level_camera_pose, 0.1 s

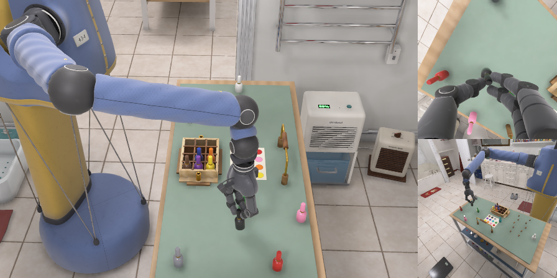R 97 1177 1025, 1 100 -1, -52 1 85, 4, tips 0 -14 176, 15 15 178, -15 10 176. Base. Camera 1309, 0 66 75, 100 0 0
R524794506501600499448501585004t500500500i500500500m500500500 B500500500

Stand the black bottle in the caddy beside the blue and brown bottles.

R518791518499600500448500585000t500506497i500492497
